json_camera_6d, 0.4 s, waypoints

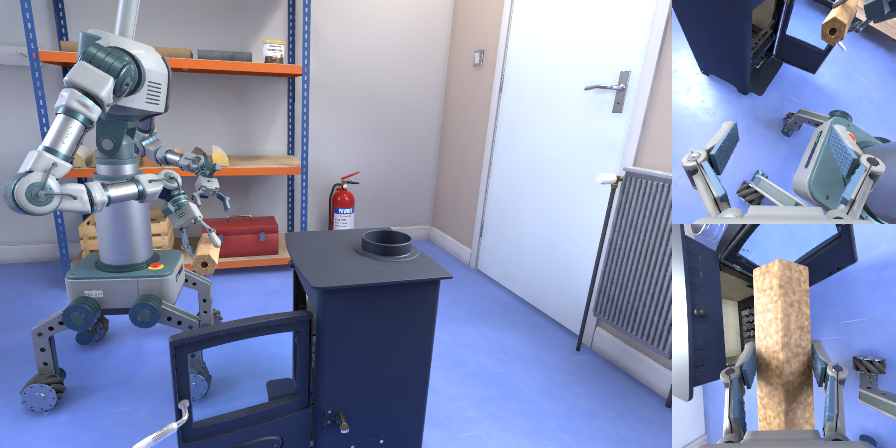R -356 71 1160, 54 83 -14, -84 54 -1, 57. L -435 -55 1513, 36 77 -53, -76 -8 -64, 96. Base. Camera 946, 3 -96 -28
{"right": {"position": [-0.356, 0.071, 1.160], "rotation": [-0.066, -0.124, -0.990, -0.840, 0.542, -0.012], "gripper": 0.057}, "left": {"position": [-0.435, -0.055, 1.513], "rotation": [0.532, -0.637, -0.558, -0.765, -0.079, -0.639], "gripper": 0.096}, "base": [0.000, 0.000, 0.000]}

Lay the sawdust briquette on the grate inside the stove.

{"right": {"position": [-0.359, 0.156, 1.185], "rotation": [-0.067, -0.125, -0.990, -0.839, 0.544, -0.012], "gripper": 0.047}, "left": {"position": [-0.438, 0.032, 1.539], "rotation": [0.533, -0.636, -0.558, -0.765, -0.080, -0.639], "gripper": 0.096}, "base": [0.000, 0.000, 0.000]}
